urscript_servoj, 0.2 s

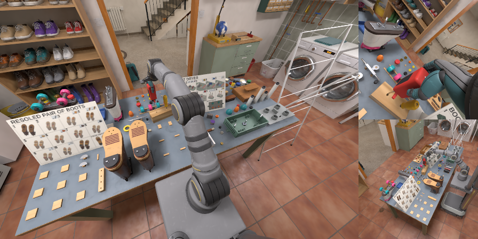R joints -1 39 4 58 2 46 -6, 664 58 287, 0 1 -100, 99 15 0, 36, tips 13 15 104, 17 64 105, 3 64 105. Torso joints 573. Base. Head -22 50. Camera 12 130 741, 60 -24 -77, -37 -93 0
servoj([-0.0159, 0.6727, 0.0689, 1.0176, 0.0280, 0.8116, -0.1016])
rq_move(141)
set_thumb([0.013, 0.015, 0.104])
set_index([0.017, 0.064, 0.105])
set_middle([0.003, 0.064, 0.105])
set_torso([0.573])
set_base([0.000, 0.000, 0.0000])
set_head([-0.3823, 0.8721])

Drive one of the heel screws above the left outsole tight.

servoj([-0.0882, 0.5544, 0.0542, 1.0388, -0.0055, 0.9051, -0.0214])
rq_move(188)
set_thumb([0.014, 0.042, 0.096])
set_index([0.017, 0.047, 0.101])
set_middle([0.003, 0.052, 0.102])
set_base([0.000, 0.000, 0.0001])
set_head([-0.3824, 0.8709])
